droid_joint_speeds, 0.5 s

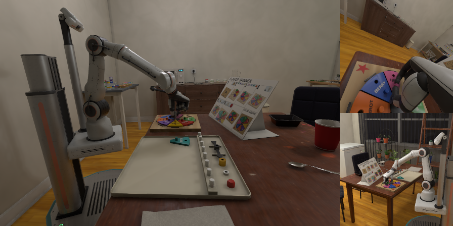R joints 26 5 118 33 61 -113, 545 -76 28, 2 6 -100, 76 65 5, 1, tips 24 48 155, 26 77 157, 9 64 89, -14 61 80, -31 59 72. Torso joints 286. Base. Camera 214 -1045 336, 27 93 -26, 96 -29 -4

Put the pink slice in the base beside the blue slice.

[0.00, 0.00, -0.01, 0.00, 0.00, 0.01, 0.96, -0.002, -0.018, 0.004, -0.003, 0.018, 0.007, 0.000, 0.000, 0.000, 0.000, 0.000, 0.000, 0.000, 0.000, 0.000, 0.000, 0.000, 0.000, 0.000]
